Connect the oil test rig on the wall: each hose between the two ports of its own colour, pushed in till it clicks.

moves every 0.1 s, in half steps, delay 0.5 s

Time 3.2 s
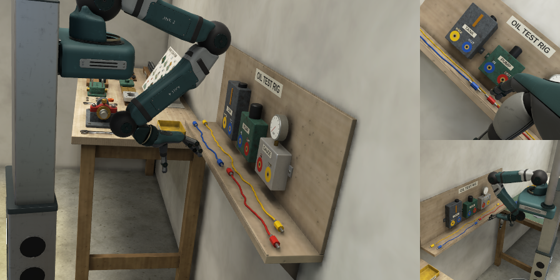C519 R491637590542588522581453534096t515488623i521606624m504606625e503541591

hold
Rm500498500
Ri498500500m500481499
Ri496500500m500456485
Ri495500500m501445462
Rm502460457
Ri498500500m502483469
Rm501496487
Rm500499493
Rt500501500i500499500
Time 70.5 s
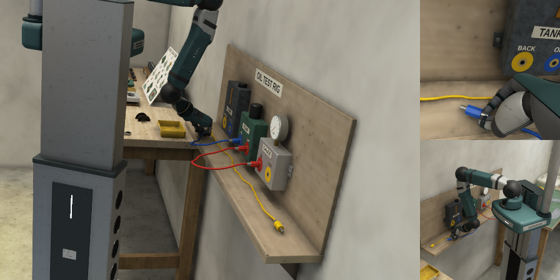C519 R507644683510583555597504477000t516537623i517556624m507544572e497516669

hold
R498502499t501518493m500500497
R497496498501502503500
R498488496502504504500
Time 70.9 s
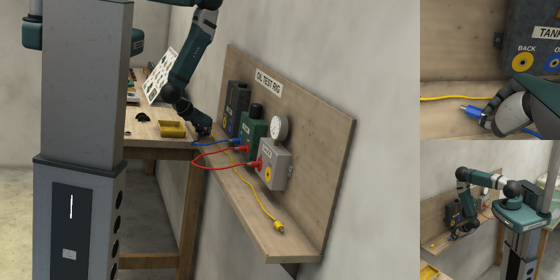C519 R507643684510583555597504477000t516537624i516556625m507544568e497516669

R498478492504508505500t501515495i502485494m500501498
R501472487507512509500t501509497i501491497
R502472478509518512500t501507498i501493498
R503476472510524515500
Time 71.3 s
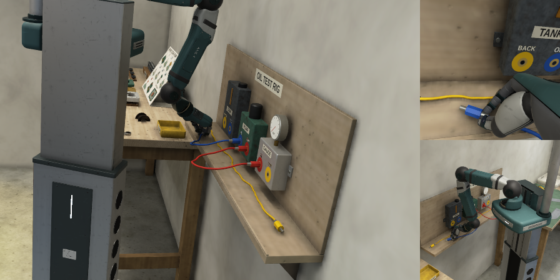C519 R507643683510583555597504476000t516537624i517556625m507544565e497516669

R503482467511526516500
R504486465511528516500
R506490466511530516500
R504494465511530516500
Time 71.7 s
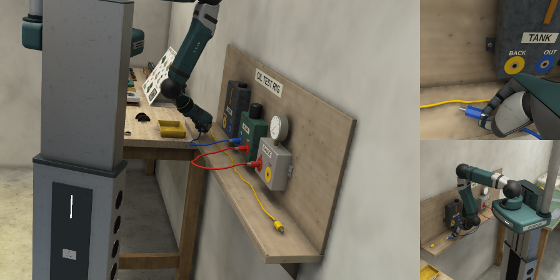C519 R506639681510581558595510470000t515537624i516557625m507545563e497512668

R504492465512530514500
R505492464511530513500
R504492463511530513500
R504490463511530513500
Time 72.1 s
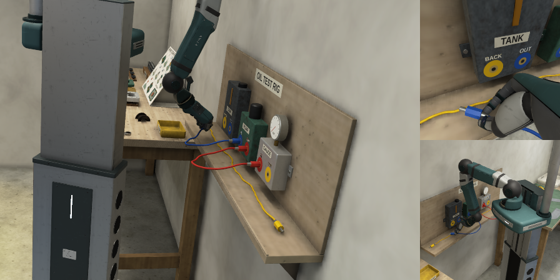C519 R507635675512577562585524453000t515537624i517557625m507545563e498505662

R501488463511532513500
R503488464511532513500
R501488463511532513500
R501486463511530513500
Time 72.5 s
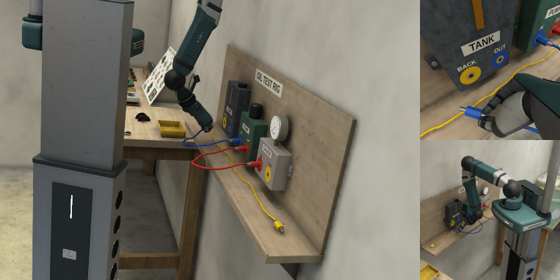C519 R508633667519573565569537438000t515537624i517557625m507545563e499501656

R501484463509530512500
R503484464510532511500
R503486467511532513500
R507486469509530512500
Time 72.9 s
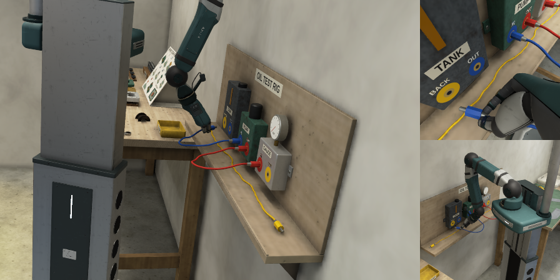C519 R509631660527570566549549428000t515537624i517557625m507545563e499497650

R508488475507526511500
R510492483507520509500
R511494490505514508500
R509498493502510504500
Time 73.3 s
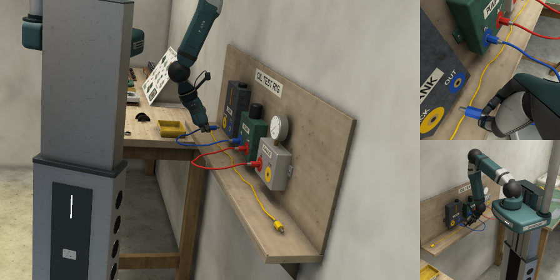C519 R509627653537567564527558423000t515537624i517557625m507545563e498491644

R505500496501504503500
R503500499
R502498501500500500500
hold
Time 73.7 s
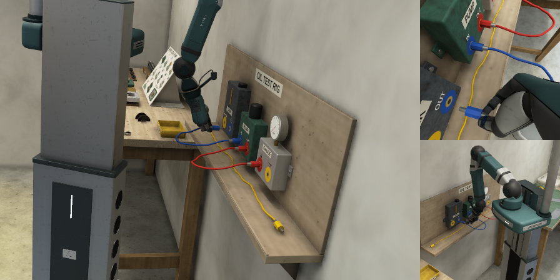C519 R512625648543567561509564424000t515537624i517557625m507545563e496486640

hold
R503500499499500497500
R507500500500498496500
R511500502500498493500
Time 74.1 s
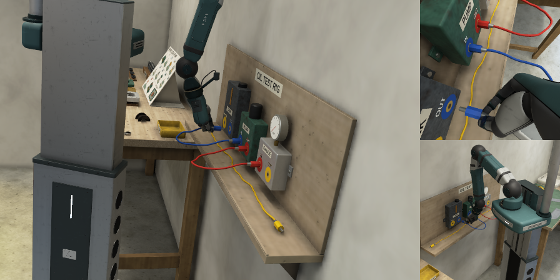C519 R513625647543567560505565424000t515537624i517557625m507545563e496485639

R512500503500498493500
R512500503500500496500
R512500503
R508500502
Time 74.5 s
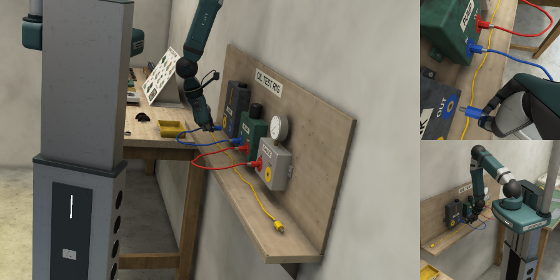C519 R513625647544566560506565424000t515537624i517557625m507545563e496485639

R506498501
R506498501
R508500502
R508500502
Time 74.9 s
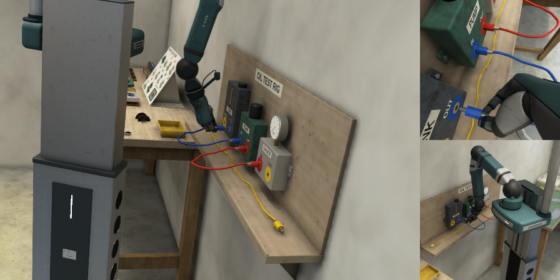C519 R516625648546565561509565424000t515537624i517557625m507545563e496486640

R506500501
R504500500
Rt502509497i501490496
Rt503511497i502488496
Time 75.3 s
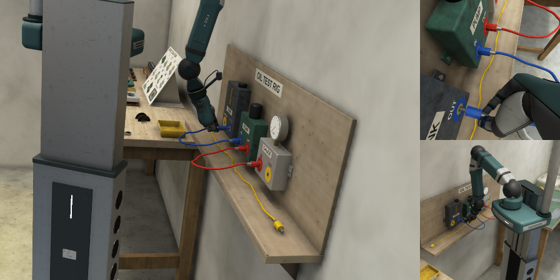C519 R517625648546565561509565424000t515537624i517557625m507545563e496486640

Rt503513496i502487495
R503500502t503516494i502484493
R507498504501500498500t503517493i503482492
R511498504
R515496506
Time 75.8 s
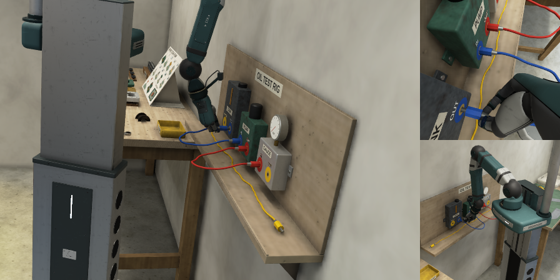C519 R518625648546565561509565424000t515537624i516557625m507545563e496486640

R518496509t502517494
R518496509
R523496509
R526496511501500498500
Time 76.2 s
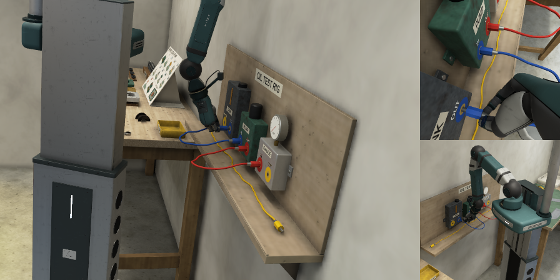C519 R518624649546564561509565425000t515537623i516556625m507545562e496486640

R530496513
R534494513
R531494514
hold
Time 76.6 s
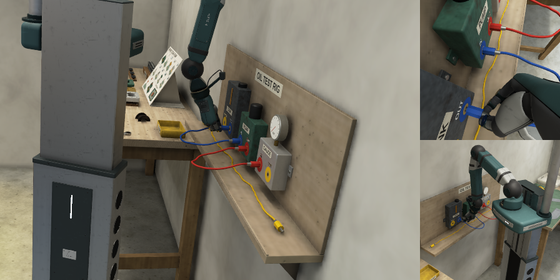C519 R520624650546565561509565425000t515539623i517558625m507545562e496485641

R531494514
hold
hold
hold
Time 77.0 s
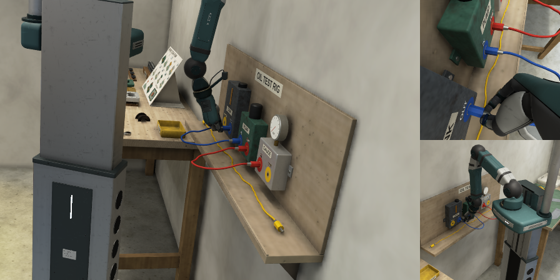C519 R521624650545565561508566425000t514541623i516560626m507545562e495484641

R515502502501502494500t502506498i502488497
R501508494t500499500i500499500
R496504491500502496500t500499500i500503500
R493494491499500497500t500499499i499505500
R486480496498496499500
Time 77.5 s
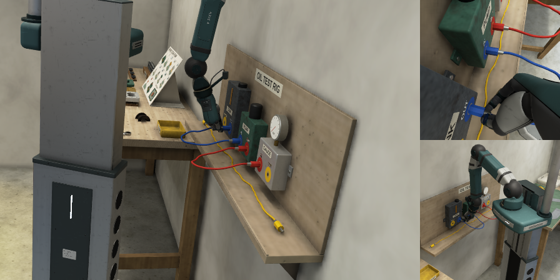C519 R521623650545565561507566425000t513542622i515562626m507545562e495484641

R479466504496488500500i500501500
R477452523492476502500t501496501i500499500m500500502
R472444546489464503500t501494502i500498500m500499507
R466448577489452498500i500498500m500499505
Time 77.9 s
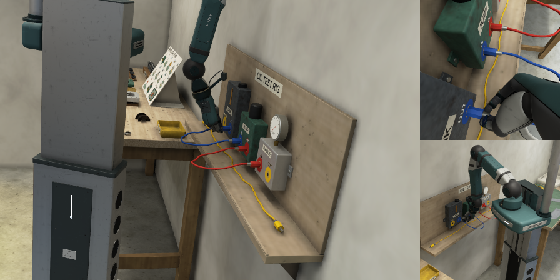C519 R521624649547564561508566425000t513538623i515561626m507545562e496485640

R458460603490444494500t501496501m499499507
R452478616491442488500m499500505
R450490619494442483500t501498500m500500505
R445500621498442480500
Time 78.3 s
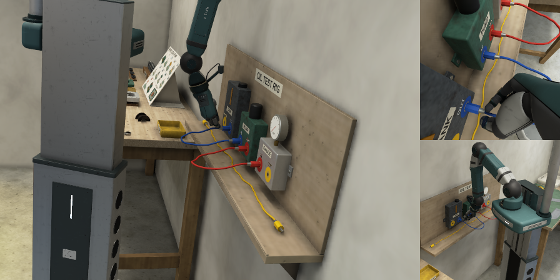C519 R517618650542566562514563424001t513538622i515565626m507545563e492478641

R445506621499444478500m500500502
R446508614501448479500
R449510605502454480500
R457510588503462483500
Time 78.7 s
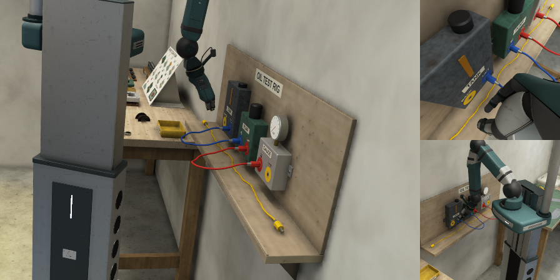C519 R508609669519570568545555430005t514533624i515563626m506543571e484470653

R465508570504472486500
R476506548503480490500
R485504533503488495500
R493502516501494498500
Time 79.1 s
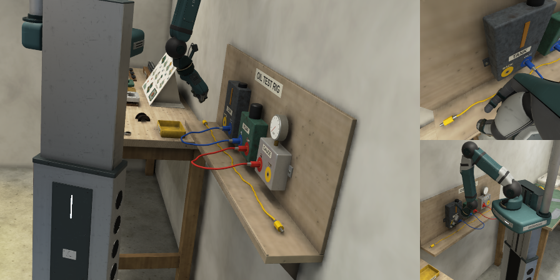C519 R497610693501571571577545454007t515532624i515563626m506543574e479474671

R497500505
hold
hold
B499500499
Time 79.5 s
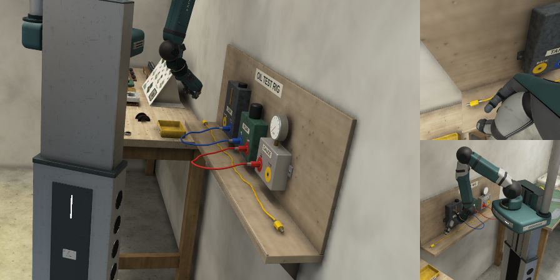C519 R490611708492570571589537474007t515531624i515563626m506543574e475479682

B493500490
B482500474
B469501455
B459502442
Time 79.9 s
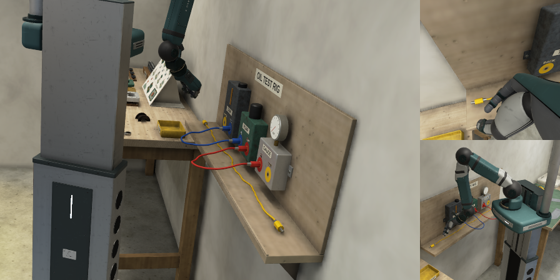C519 R489612710491570571590536476007t515531624i515563626m506543574e474479684

B455503436
R499498497 B456503437
B460502444
B469501458
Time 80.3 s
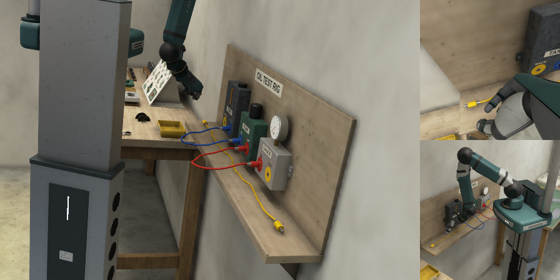C519 R492612702494570571589536472007t515531624i515563626m506543574e475479679

R501502503 B481501474
R501502505
R500502507500500500500
hold
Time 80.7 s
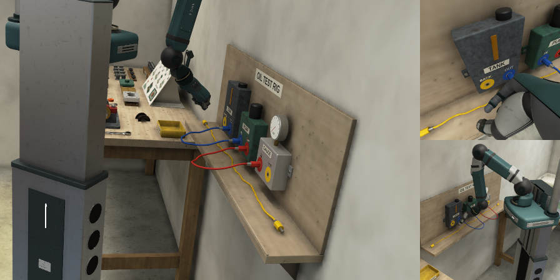C519 R501611667508570571582536456007t515531624i515563626m506543574e480479649

hold
hold
R500502512497494498500
R503508530496486495500
